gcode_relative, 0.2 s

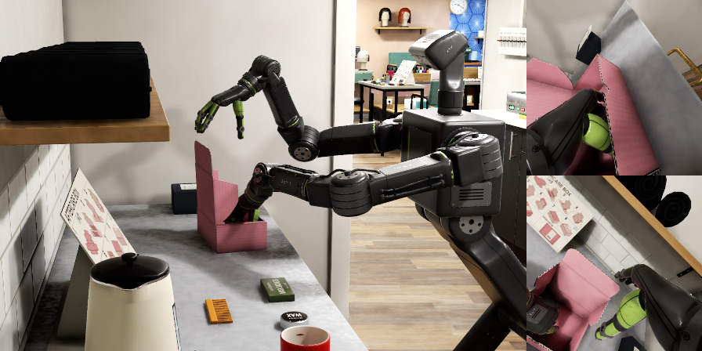R 592 -201 293, 20 5 -98, 94 25 21, 96, tips 15 -12 123, 21 106 124, 4 106 126, -13 107 121, -28 102 103. L 554 -115 12, 24 6 -97, -28 96 -1, 73, tips 15 14 122, 15 -106 123, 6 -43 74, -10 -40 66, -22 -39 60. Base. Camera 815 1769 576, -17 -97 -20, -99 17 0

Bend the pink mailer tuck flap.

T1 G91 G1 X29.7 Y6.1 Z-8.7 A0.0 B0.2 C0.5 S96.0
T2 G91 G1 X0.5 Y0.4 Z-0.3 A0.0 B0.0 C0.0 S58.5
